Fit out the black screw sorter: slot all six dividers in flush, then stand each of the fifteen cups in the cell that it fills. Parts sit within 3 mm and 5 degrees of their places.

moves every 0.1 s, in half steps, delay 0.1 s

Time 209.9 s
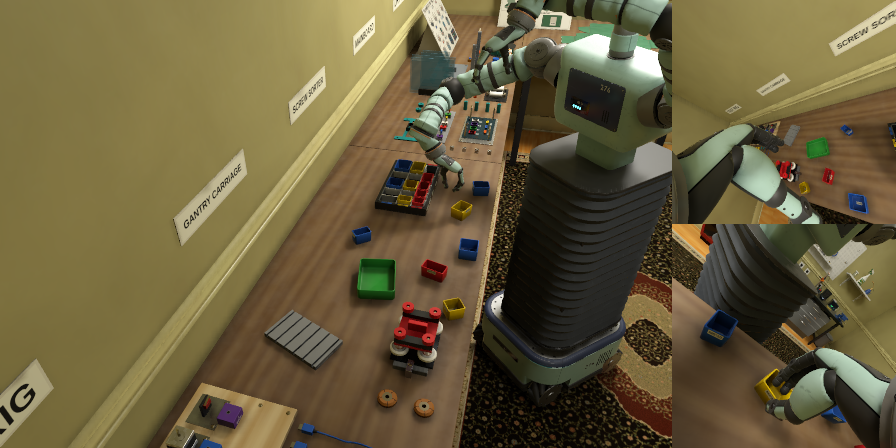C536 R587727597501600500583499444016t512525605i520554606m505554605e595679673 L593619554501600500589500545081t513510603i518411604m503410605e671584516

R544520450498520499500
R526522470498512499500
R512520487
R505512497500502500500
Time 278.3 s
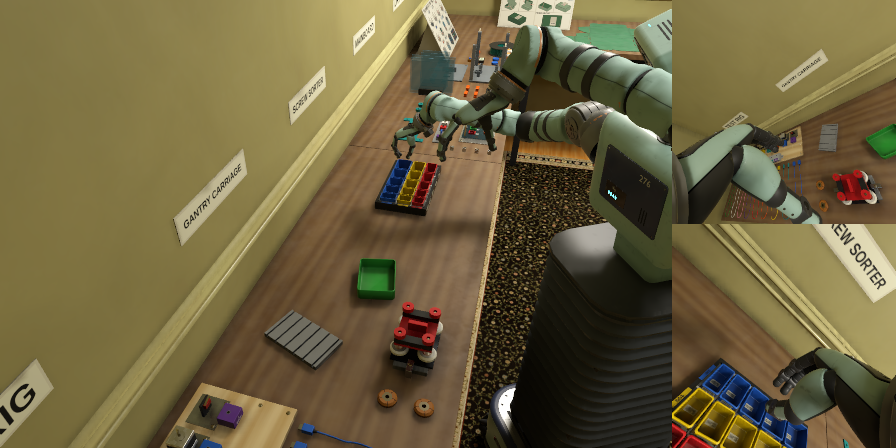C536 R550706617500600500410500544016t513525605i520554606m505554605e643681606 L560619462500600500598500520081t513510603i518411604m503410605e625584404

R502500499500500500500
hold
R502500499
hold
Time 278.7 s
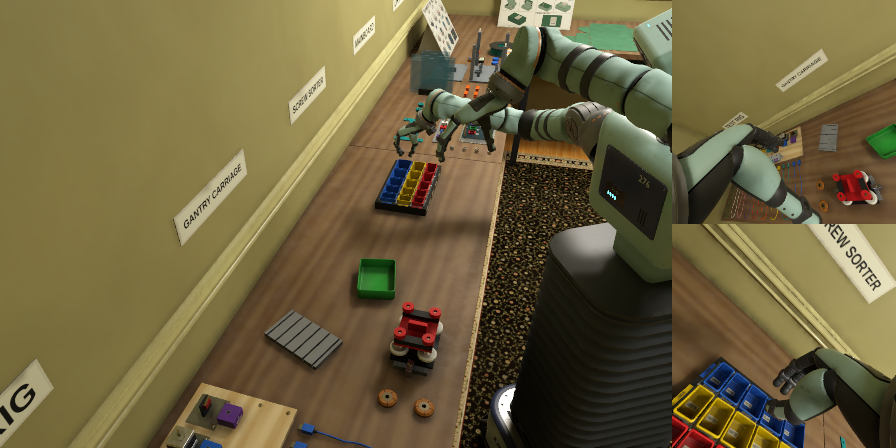C536 R551705617500600500410500544016t513525605i520554606m505554605e644680607 L560619462500600500598500520081t513510603i518411604m503410605e625584404

Rt500498500i500501500m500502501
Rt500493500i500507500m500507501
Rt500487500i500512500m500513500
Rt500483500i500516500m500516500
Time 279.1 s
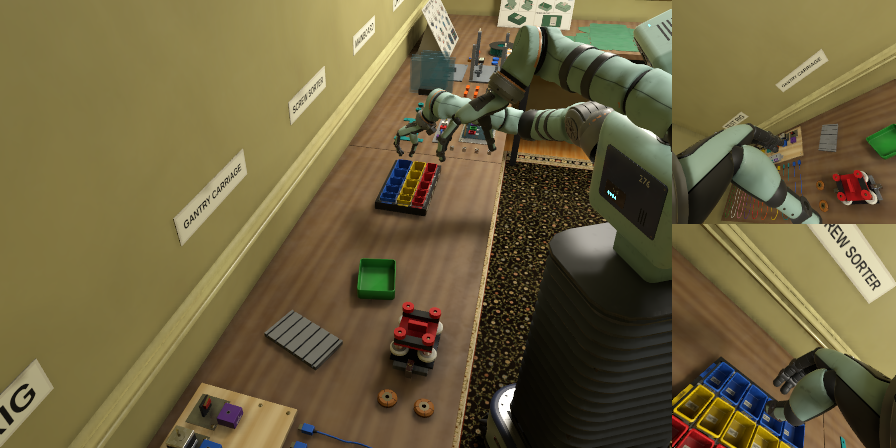C536 R551705617500600500410500544021t513523605i520556606m505556606e644680607 L560619462500600500598500520081t513510603i518411604m503410605e625584404

Rt500482500i500517500m500518500
Rt500484500i500515500m500515500
hold
hold
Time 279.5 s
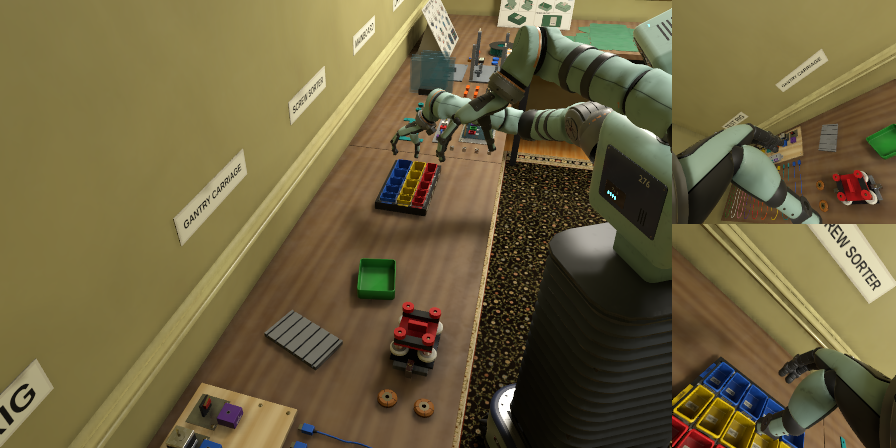C536 R551705617500600500410500544061t513503605i520576606m505576606e644680607 L560619462500600500598500520081t513510603i518411604m503410605e625584404

hold
hold
hold
hold
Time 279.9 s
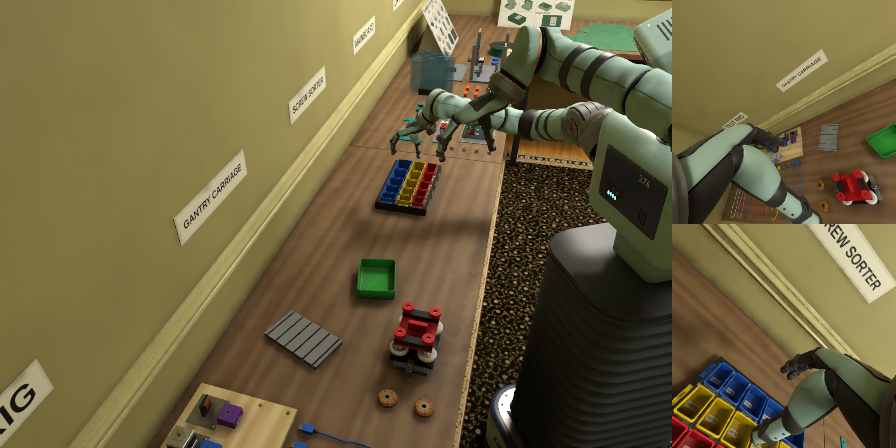C536 R551705617500600500410500544070t513498605i520580606m505580605e644680607 L560619462500600500598500520081t513510603i518411604m503410605e625584404

hold
hold
hold
hold
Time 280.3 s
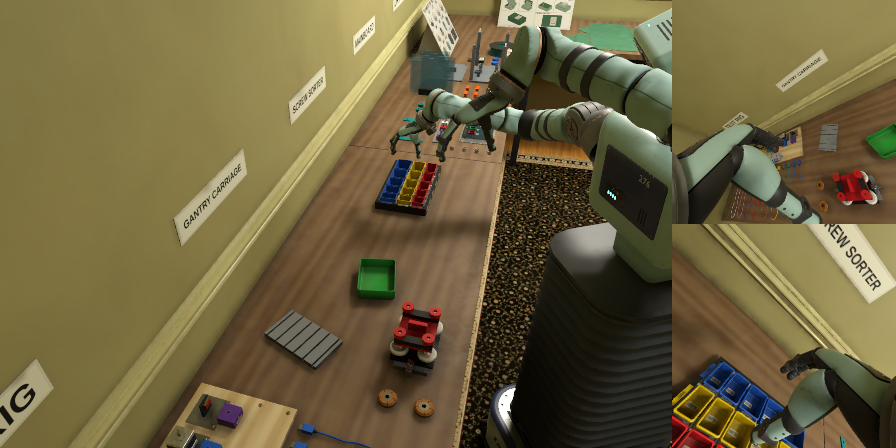C536 R551705617500600500410500544070t513498605i520580606m505580605e644680607 L560619462500600500598500520081t513510603i518411604m503410605e625584404

done
